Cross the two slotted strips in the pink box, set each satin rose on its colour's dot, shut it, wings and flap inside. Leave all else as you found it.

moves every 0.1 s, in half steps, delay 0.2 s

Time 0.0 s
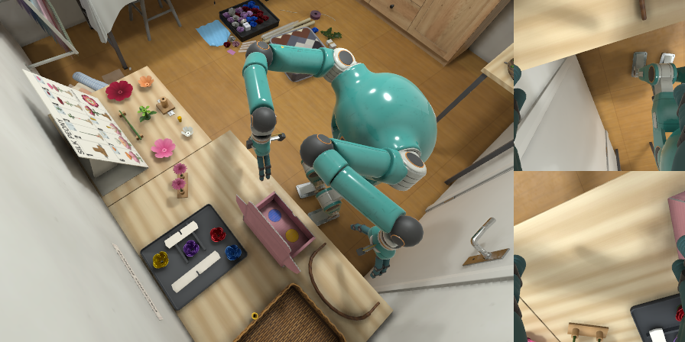C565 R513731369499600500533500405126t500425646i512574647m488574647e512686443 L595726290499600500467500594126t500575645i512426647m488426647e550679348

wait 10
R500496500 L500496500
R500486500e498506496 L500486500e497500495
R500472500e499504494 L500474500e498494492
R500460500e502492495 L502464499e501484493
R502452499499500503500e503484494 L501454502499500503500e503476494
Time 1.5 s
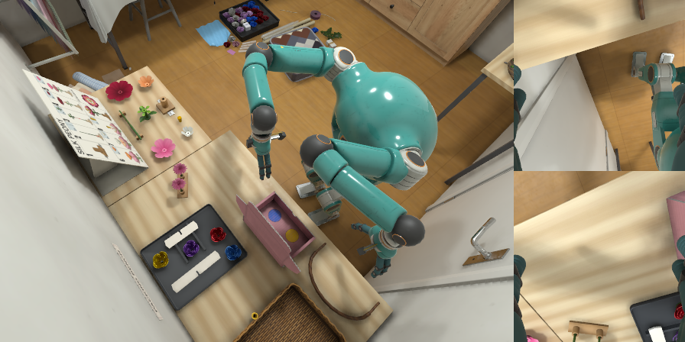C565 R512727369499600500532500405126t500425646i512574647m488574647e512686442 L595722290499600500467500594126t500575645i512426647m488426647e550678347

R502448499e505476493 L500448500e505466497
R500454500e506472495 L500454500e506466499
R500462500e507470496 L500462500e505470502
R500466500e508472498 L500466500e505474502
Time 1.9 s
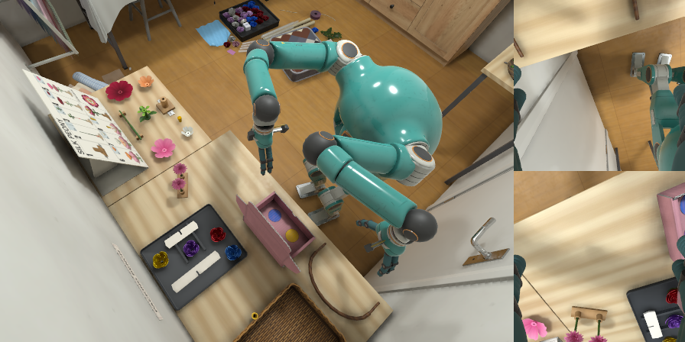C565 R513716369498600499532500405126t500425646i512574647m488574647e513681441 L595712290498600499467500594126t500575645i512426647m488426647e551672347

R500460500e508468498 L500462500e505468502
R500462500e509468500 L502464499e506468503
R501470502e509474500 L503470501e508472503
R503464501e511468499 L500466500e512470505
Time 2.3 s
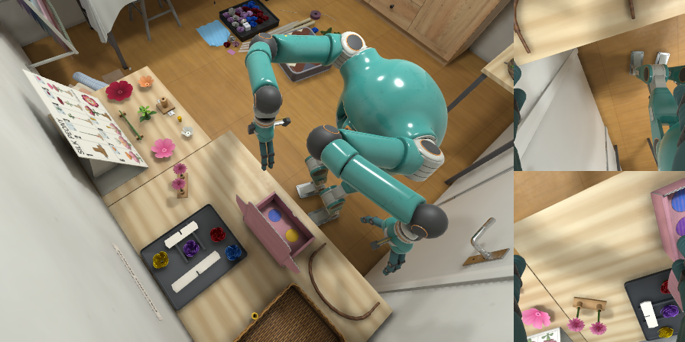C565 R513708369498600499532500405126t500425646i512574647m488574647e515674440 L595704290498600499467500594126t500575645i512426647m488426647e553665347

R502460499499500503500e513462500 L500462500499500503500e512466505
R500464500e515466499 L501466502e513468507
R500462500e518464500 L501462502e515466508
R500460500e522462500 L500460500e518466509
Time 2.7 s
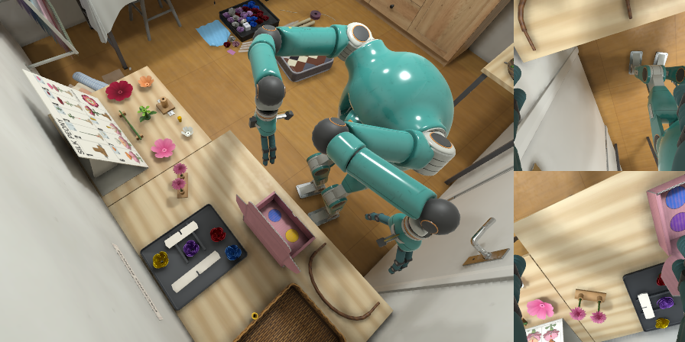C565 R513699369497600499532500405126t500425646i512574647m488574647e518666440 L595696290497600499467500594126t500575645i512426647m488426647e555658348

R502462499e526462498 L500462500e522468511
R500462500e530462498 L500462500e524470512
R500472500e534468496 L500468500502500499500e527476513
R497486499501500497500e537474494 L497480499501500497500e531486516
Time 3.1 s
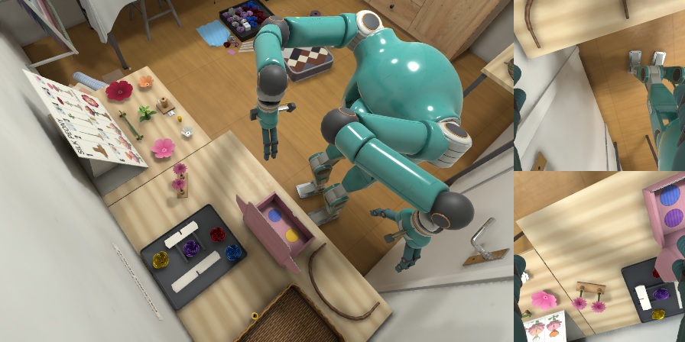C565 R513690369497600499532500405126t500425646i512574647m488574647e523657439 L595687290497600499467500594126t500575645i512426647m488426647e560650351

R497500499e529492492 L497494499501500497500e522502511
R497510499501500497500e512512492 L496504500501500497500e505514502
R497512499 L497506499501500497500
R497498499500500500500
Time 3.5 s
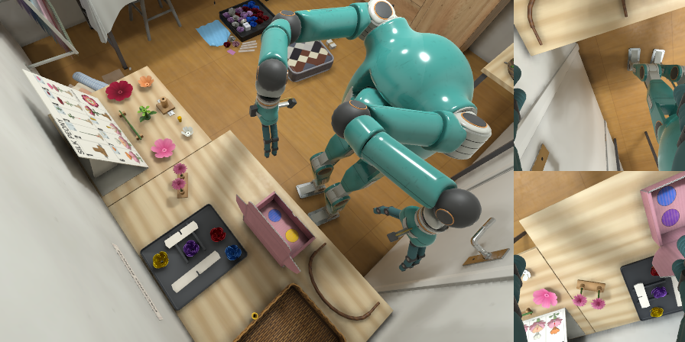C565 R513689369499600500533500405126t500425646i512574647m488574647e529656438 L595685290499600500467500594126t500575645i512426647m488426647e564650353

hold
L503496501
R499498507t500506500i500494500m500494500 L498498501t500493500i500507500m500507500
R488502520500504500500t500512500i500488500m500488500e494490523 L490494503t500488500i500512500m500512500e501488511
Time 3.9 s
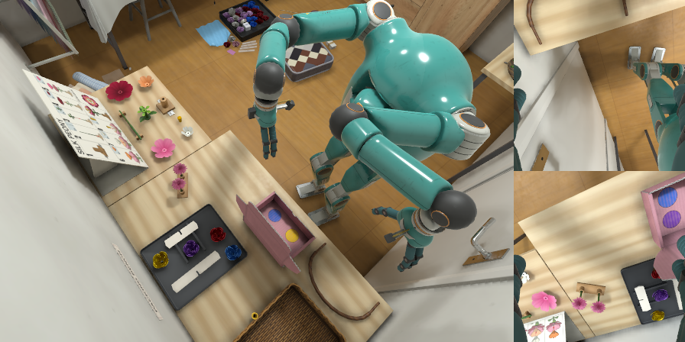C565 R513689369499600500533500405126t500425646i512574647m488574647e529656438 L595685290500600500467500594126t500575645i512426647m488426647e564651353

R475506540500510500500e490480546 L481490507t500488500i500512500m500512500e505478522
R464508566500516500500t500510499i500490499m500490499e487472570 L472484515t500490500i500511500m500511500e508470532
R455514586500518500500t500507500i500489500m500489500e486474586 L464482518t500493500i500511500m500511500e509466538
R448518595500520500500t500506500i500489500m500489500e488492590 L460480518t500495500i500511500m500511500e509466540
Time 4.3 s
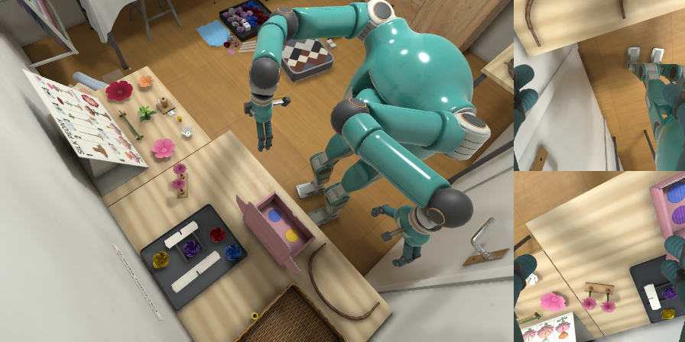C565 R508691378499600500526500403107t500437646i512561647m488561647e527653447 L591683291500600500467500594106t500562646i512439647m488439647e565647357

R447518597500522500500t500505500i500488500m500488500e494506584 L457478518t500495500i500511500m500511500e512466537
R447518597500522500500t500506500i500489499m500489499 L457478518t500494500i500511500m500511500e514468536
R445516598500522500500t500507500i500488494m500488494 L458478519t500493500i500511500m500511500e515466533
R445520598500522500500t500508500i500488489m500488489 L458480519t500492500i500511500m500511500e516468530
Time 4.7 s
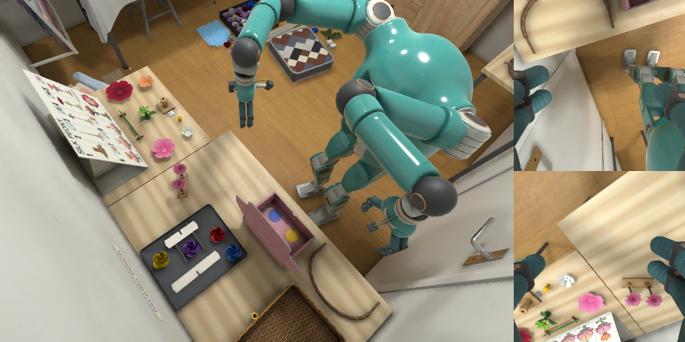C565 R496696399499600500510500400086t500445646i512548647m488548647e525653466 L581679295500600500467500594086t500555646i512452647m488452647e567640365

R445520598500522500500t500509499i500487485m500487485 L457480518t500491500i500512500m500512500e516470526
R445516598500522500500t500509496i500490489m500490489 L457478518t500491500i500512500m500512500e516468523
R447520597500522500500t500509492i500497494m500497494 L460482518t500491500i500512500m500512500e515474519
R448518592501522502500t500509489i500498498m500498498 L469484514t500492500i500512500m500512500e512478514
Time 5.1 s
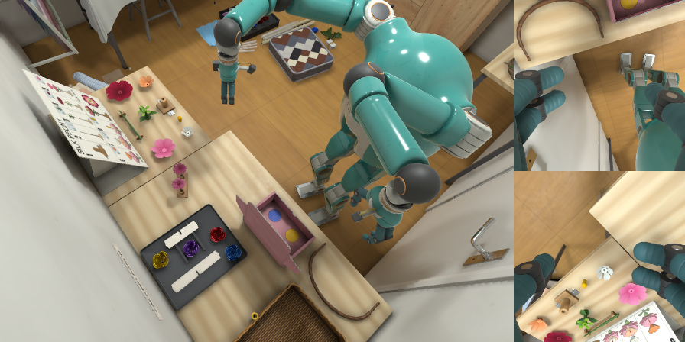C565 R484700421500600500493500400060t500455645i512531633m488531633e526655481 L572674299500600500467500594063t500546646i512465647m488465647e570633371

R455514579501518502500t500512487 L478488509t500489500i500507500m500507500e509484509
R469514559500514500500t500511496i500495499m500495499 L488496504t500488500i500506500m500506500
R480504535500508500500t500497504i500499500m500499500 L496496500t500488500i500504500m500504500
R492502515t500497502 Lt500493499i500502499m500502499
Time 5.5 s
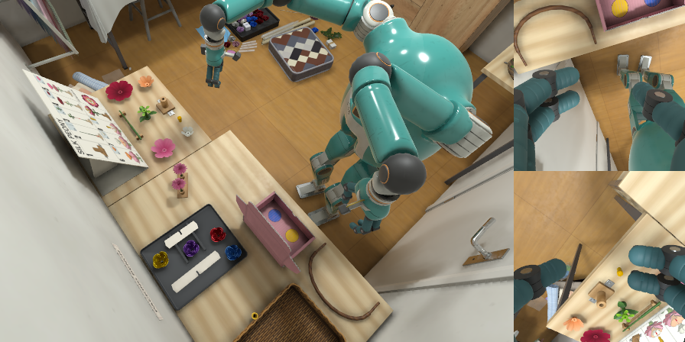C565 R474704438500600499479499402044t500468632i512529631m488529631e528657489 L567672301500600500467500594041t500534646i512476647m488476647e572630373

Rt500500495 Lt500489496i500510497m500510497
R499498498501500502500t500504493 Lt500494500i500501500m500501500
Rt500503497i500498499m500498499 Lt500491498i500506499m500506499
Rt500499500i500501500m500501500 Lt500502501i500497501m500497501
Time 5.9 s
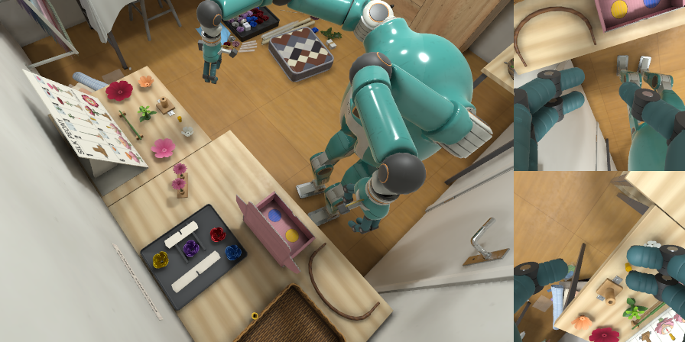C565 R473704440500600500478500403044t500468631i512529631m488529631e529657489 L567672301500600500467500594023t500523644i512482645m488482645e572630373

Rt500501499i500501500m500501500 L499498498499500503500t500501501
L497494495497500504500
Rt500502499 L494488489497502506500e498500492
L491484482496502509500e496502488
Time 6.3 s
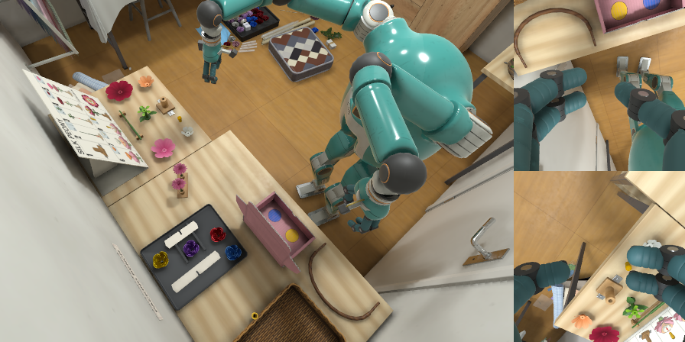C565 R473704440499600500478500403043t500469630i512529630m488529630e529657489 L566671301498600499467500594025t500523645i512480646m488480646e572630373

L488482477493502513500e494504485
L485476472492502515500e494504483
L483470466489502517500e494504480
L483462462485504519500e493504479
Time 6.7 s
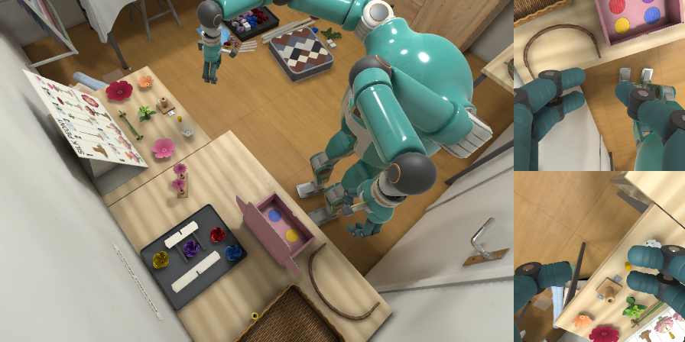C565 R473704440500600500478500403042t500470629i512529630m488529630e528657489 L563667296489599494468502595025t500522646i512480646m488480646e571630370

L482456460483506520500e494506476
L480450456480506522500e492508471
L481438454476508524500e493506470
L482436453473510523500e492510466
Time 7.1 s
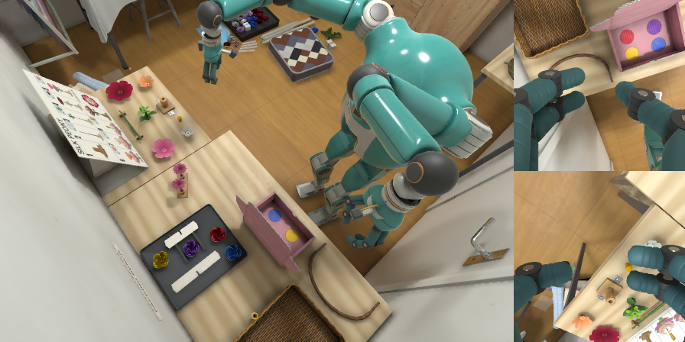C565 R473704440499600500478500403042t500470629i512529630m488529630e529656489 L559657286473595482471510595025t500522646i512480646m488480646e570631365

L482424453469512523500e493510465
L483418455465514520500e492512463
L483414459461516516500e491516462
L483408466457518513500e493518461
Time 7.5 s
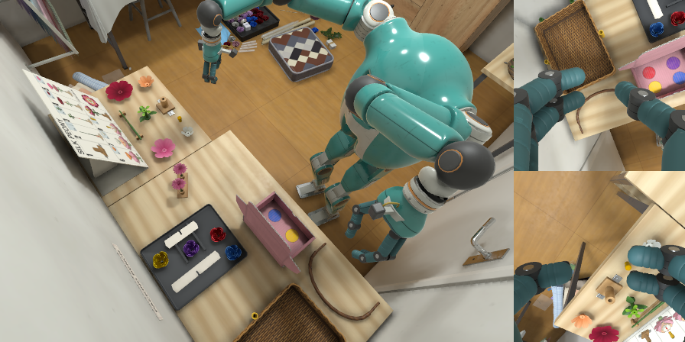C565 R473704440499600500478500403042t500470629i512529630m488529630e529657489 L555640276457583465477528593025t500522646i512480646m488480646e568633356

L483402475454522510500e494518458
L478402484450524508500e496520457
L473408496447526502500e496526457
R500498500 L469410509444528495500e498524456
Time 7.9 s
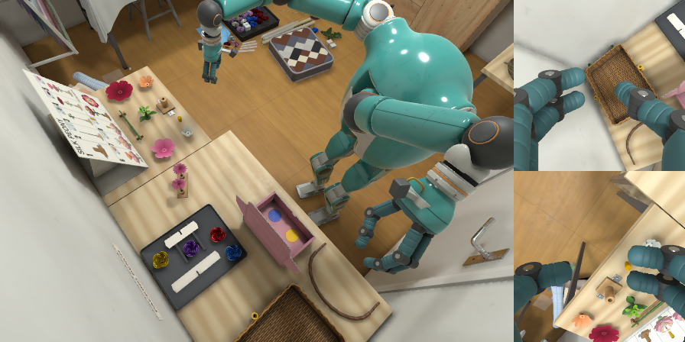C565 R473704440500600500478500403042t500470629i512529630m488529630e529657489 L550619269444563447487557581025t500522646i512480646m488480646e567638347

L461422520444530488500e499528454
L451434532443532482500e500530453
L443446543442534476500e503530453
L436464551441536469500e505532453
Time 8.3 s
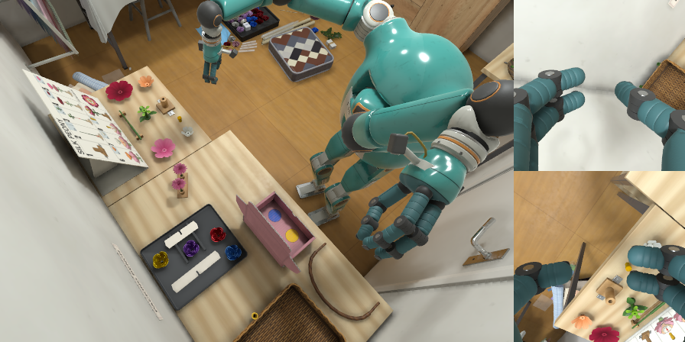C565 R473704440499600500478500403042t500470629i512529630m488529630e529657489 L541599274435543437509586550025t500522646i512480646m488480646e567643337

L431484554440540461500e506532450
L427504555438542453500e509532448
L425528555438542446500e513534446
L425552555440544441500e517532446
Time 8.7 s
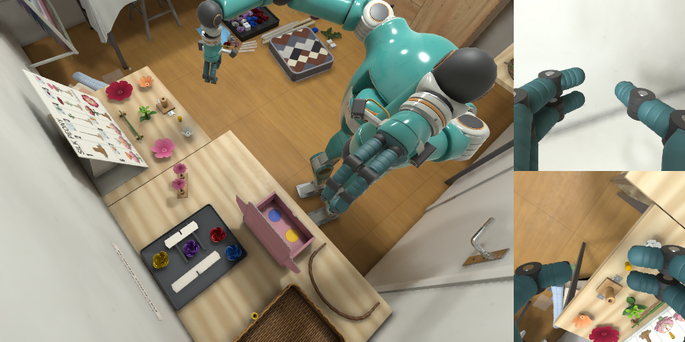C565 R473704440500600500478500403042t500470629i512529630m488529630e529657489 L526595286429534438544590499025t500522646i512480646m488480646e568650326

L427576547446544438500e520532447
L442570532451544444500e527520443
L465540516458544458500e533502438
L487512505465542471500e539486437
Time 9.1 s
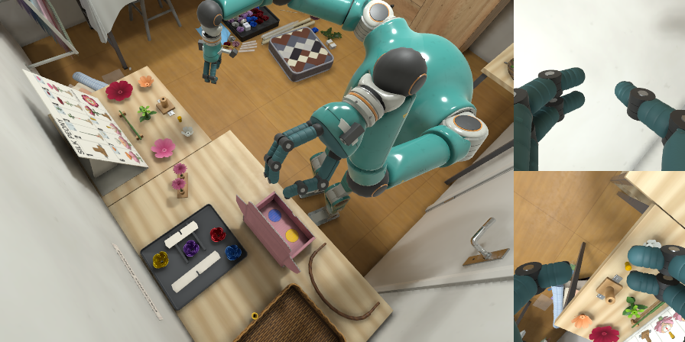C565 R473704440499600500478500403042t500470629i512529630m488529630e529657489 L510609297428541445569551448025t500522646i512480646m488480646e573656314

L496508502469540475500e545480439
L500510500475538477500e548478441
L504520498478536475500e549480446
L507530496482534473500e549482450
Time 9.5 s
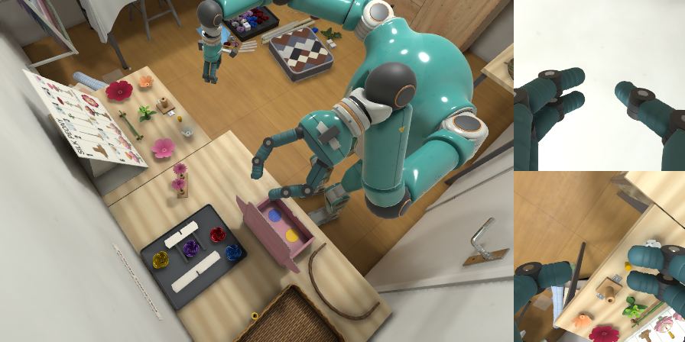C565 R473704440499600500478500403042t500470629i512529630m488529630e529656489 L508612298422545456557520420025t500522646i512480646m488480646e582652301

L513532495486534473500e550480454
L519536493489532474500e550482458
L522540491492528475500e551484463
L525540492497526477500e550484465
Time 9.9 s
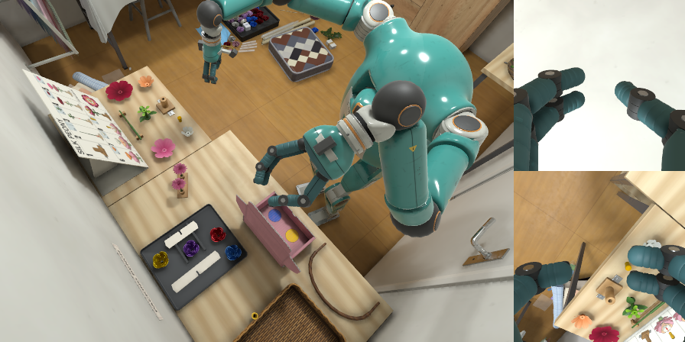C565 R473704440499600500478500403042t500470629i512529630m488529630e529657489 L510620297423556468538499407025t500522646i512480646m488480646e593648291

L525542492500524478500e547486469
L527540491501522479500e545488474
L531534491502520483500e543486478
L532532492505516484500e544488480
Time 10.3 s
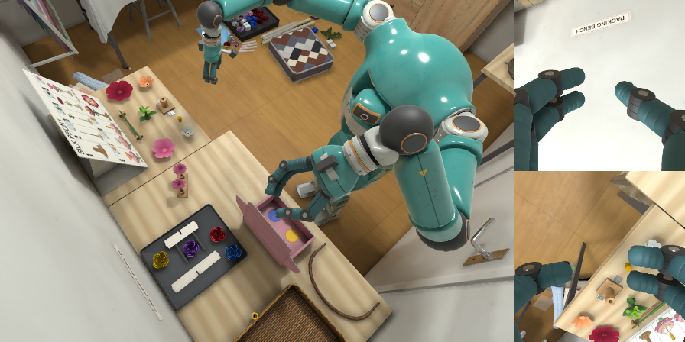C565 R473704440500600500478500403042t500470629i512529630m488529630e529657489 L516630295429568480519492402025t500522646i512480646m488480646e604645284

L529534492507514483500e538490483
L528526492506514486500e536490486
L526522493508512489500e532494488
L525518496507510492500e528494490
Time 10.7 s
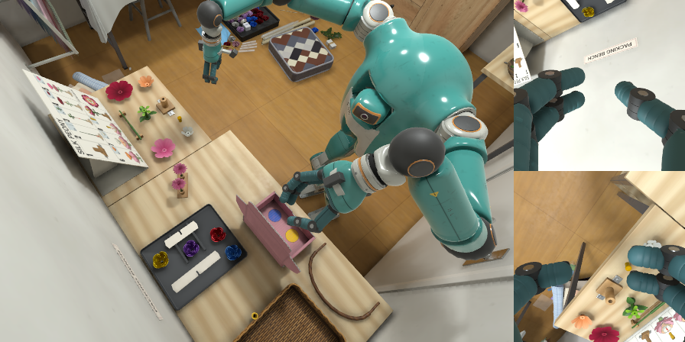C565 R473704440499600500478500402042t500470629i512529630m488529630e529657489 L523637294437577491507494400025t500522646i512480646m488480646e613643280

L522518495505508493500e525494492
L516514496505506493500e520494494
L514510497506504495500e516494496
L511508499504504495500
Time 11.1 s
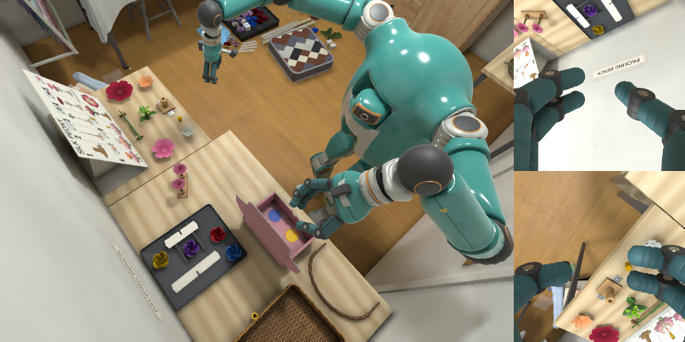C565 R473704440499600500478500402042t500470629i512529630m488529630e529657489 L528641293441581498500498400025t500522646i512480646m488480646e619642278

L506502499
L502504499
hold
hold
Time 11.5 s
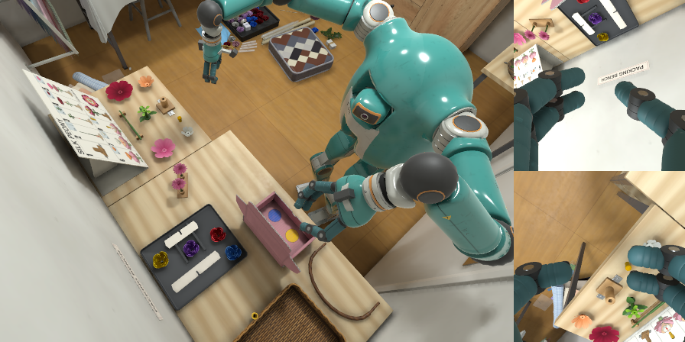C565 R473704440499600500478500403042t500470629i512529630m488529630e529657489 L529643293443582501499500400025t500522646i512480646m488480646e620642278

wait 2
L499500503 B500500501
L497500504500502500500 B501500502
L496500505 B501500503
L494500505500502500500 B501499504
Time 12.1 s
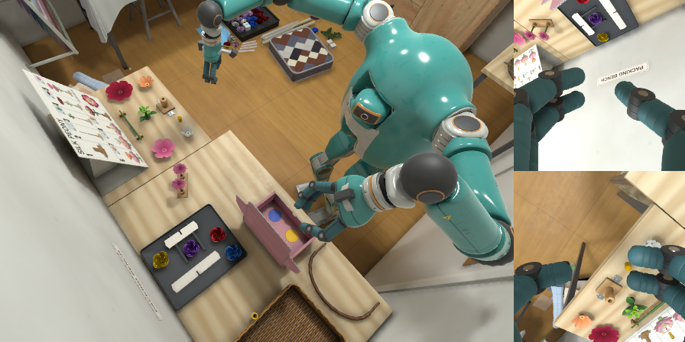C565 R473704440499600500478500402042t500470629i512529630m488529630e528657489 L529643293443582501498500400025t500522646i512480646m488480646e620642278

L495500507500502500500 B502499505
L494498510500502500500 B502499506
L492500511500502500500 B502500507
L492502511500504500500 B502500509
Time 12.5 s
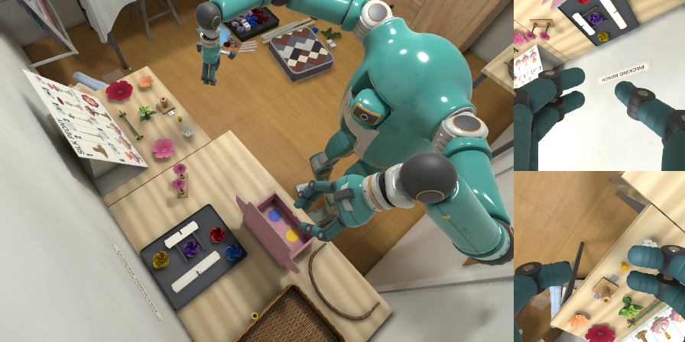C565 R472704437499600500479500402042t500470629i512529630m488529630e526657487 L529642293443582501498500400025t500522646i512480646m488480646e620642278

L491500514500504500500 B503499510
L489500514500504500500 B503499510
L487500518500504500500 B504499511
L487500518500506500500 B504499512
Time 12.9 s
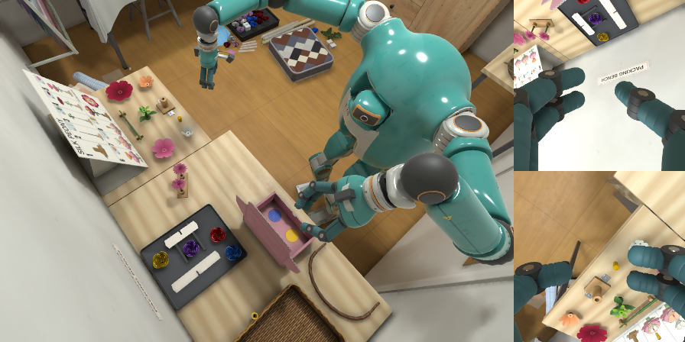C565 R470704432499600500482500402042t500470629i512529630m488529630e523657484 L529642293443582501498500400025t500522646i512480646m488480646e620642278

L487500518500506500500 B504499513
L488502520500506500500 B504498514
L486500521500506500500 B504498515
L483500524500506500500 B505499515
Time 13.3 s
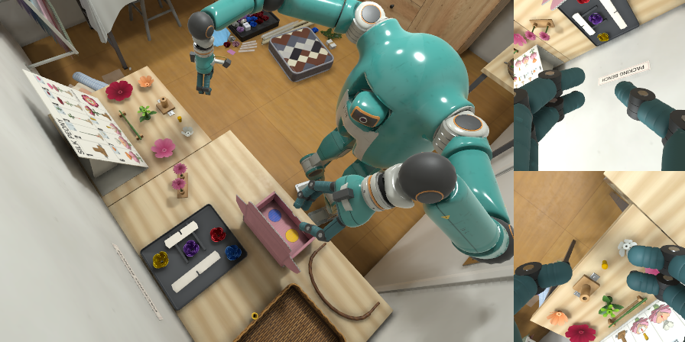C565 R467704426499600500486500401042t500470629i512529630m488529630e518657479 L529643293443582501498500400025t500522646i512480646m488480646e620642279

L483500524500506500500 B505499516
L482500523500508500500 B505498517
L482500525500508500500 B505498518
L481500528500508500500 B506498519
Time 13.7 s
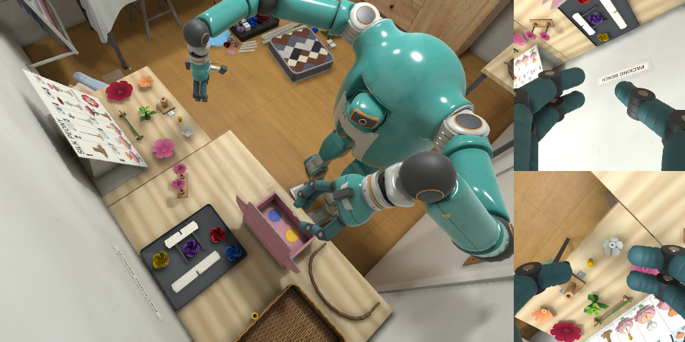C565 R464704418499600500491500400042t500470629i512529630m488529630e513657474 L529643293443582501498500400025t500522646i512480646m488480646e620642280

L481500528500508500500 B506498519
L480500526500508500500 B506498520
L479500529500508500500e482494509 B506499521
L480500531501508502500e480494508 B507499521
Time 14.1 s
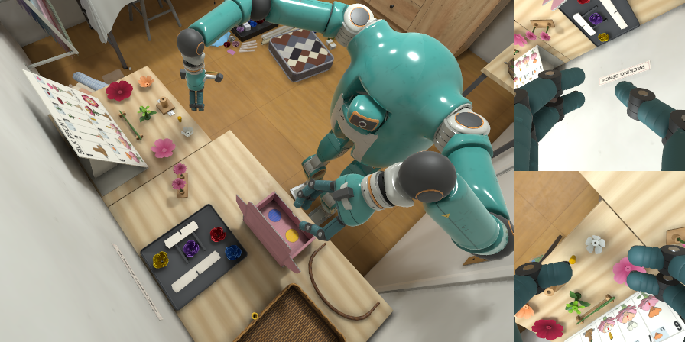C565 R461704408500600500497500400042t500470629i512529630m488529630e506657466 L529643293443582501498499400025t500522646i512480646m488480646e620642281

L479500533501508502500e480496508 B507498521
L476502533502510499500 B507498522
L477498534500510500500 B507498523
L477500534500510500500 B507498523
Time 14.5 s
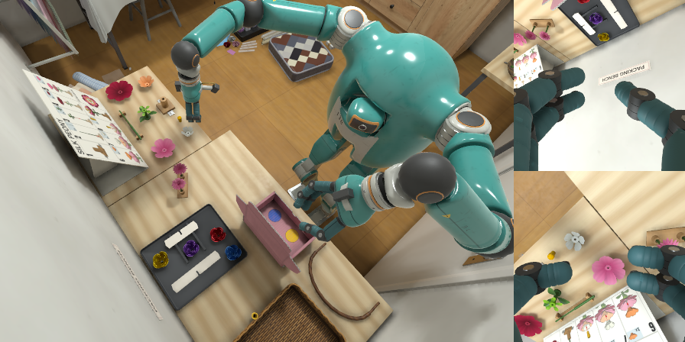C565 R459704396500600500504500400042t500470629i512529630m488529630e500657458 L529643293443582501498500400025t500522646i512480646m488480646e621641282

L476500533500510500500 B507498523
L476500533500508500500 B507498524
L475500535500508500500 B507497524
L476500537500510500500 B508497524
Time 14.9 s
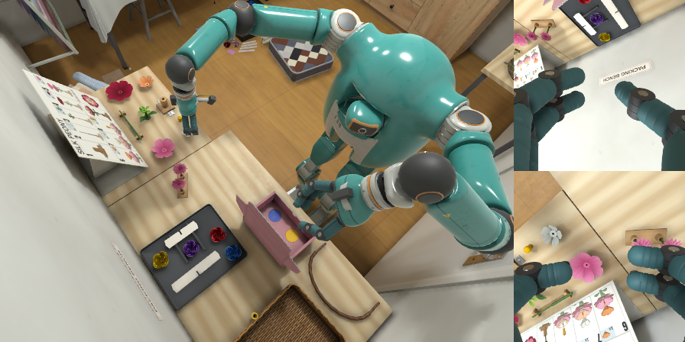C565 R457704383499600500511500401042t500470629i512529630m488529630e494657448 L529642293443582501498500400025t500522646i512480646m488480646e621640283

L476500537500510500500 B508498524
L475500535500510500500 B507498525
L476500533500510500500 B507498525
L476498537501510502500 B508498525
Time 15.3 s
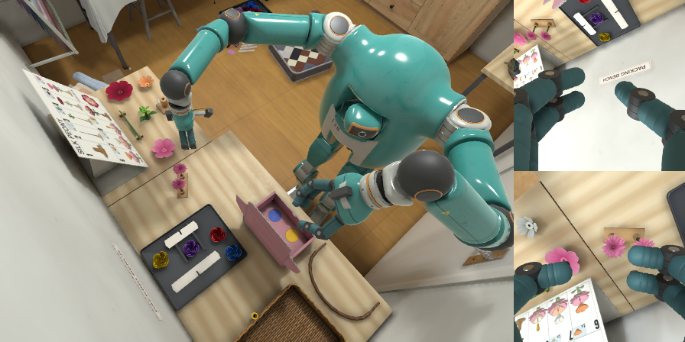C565 R456704370500600500518500402042t500470629i512529630m488529630e488657437 L528643294443582501498500400025t500522646i512480646m488480646e622640284

L476500537501510502500 B508498525
L475502535500510500500 B508498525
L475500535500510500500 B507498524
L475500535500510500500 B507497524
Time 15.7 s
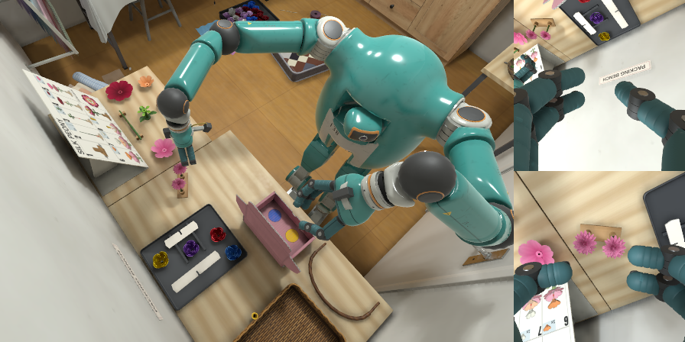C565 R456704356500600500526500403042t500470629i512529630m488529630e482657425 L529643293443582501498500400025t500522646i512480646m488480646e622640285

L476500537500510500500 B507497524
L475498535500510500500e480492510 B508498524
L474500533500510500500 B508498524
L478500532500510500500 B507498524
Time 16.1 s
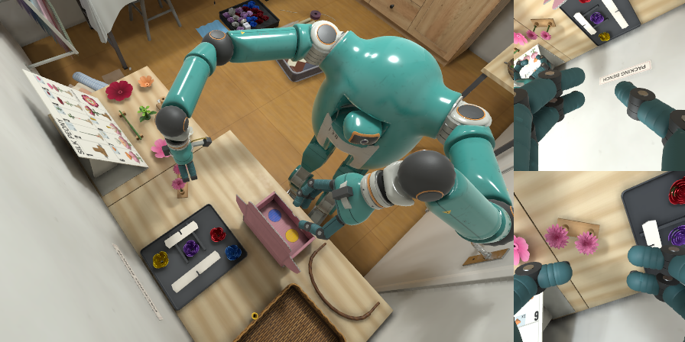C565 R457704344500600500533500406042t500470629i512529630m488529630e478657414 L528642294443582501498500400025t500522646i512480646m488480646e623639287

L478500536500510500500 B507498524
L478498536500510500500 B507498523
L476500533500510500500 B507498522
L477502530501508502500 B507498522
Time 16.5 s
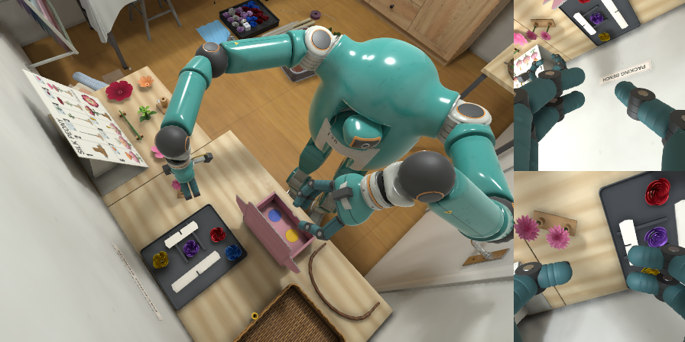C565 R459704331500600500540500408042t500470629i512529630m488529630e475657403 L529642294443582501497500400025t500522646i512480646m488480646e623638288

L480500531501508502500 B507498521
L482498530500508500500 B506498521
L480500531500508500500 B506498520
L480500531500508500500 B506498520
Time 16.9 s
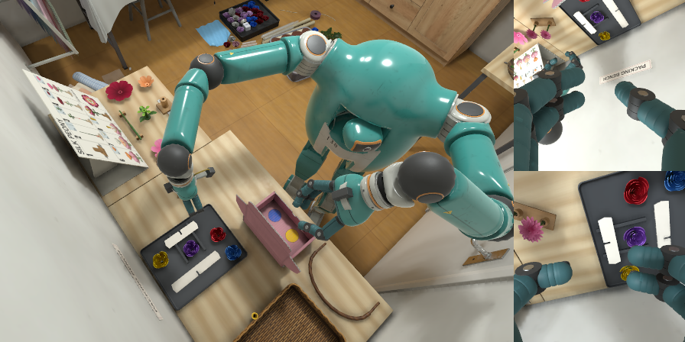C565 R462704319500600500546500411042t500470629i512529630m488529630e473657392 L528642294443582501498500400025t500522646i512480646m488480646e623638289

L481500528500508500500 B506498519
L482500525500508500500 B506499518
L483500524500508500500 B505499518
L485498523500506500500 B505498517
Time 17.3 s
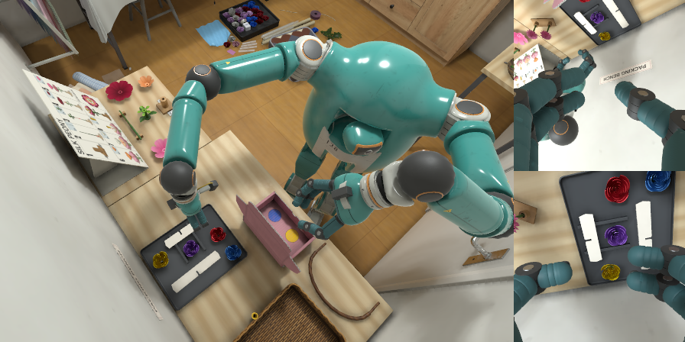C565 R465704309500600500551500414042t500470629i512529630m488529630e471657383 L528643294443582501497500400025t500522646i512480646m488480646e624638290

L485498523500506500500 B505498516
L482500523500506500500 B505499515
L485502519500506500500 B504499514
L488500520500506500500 B504499514
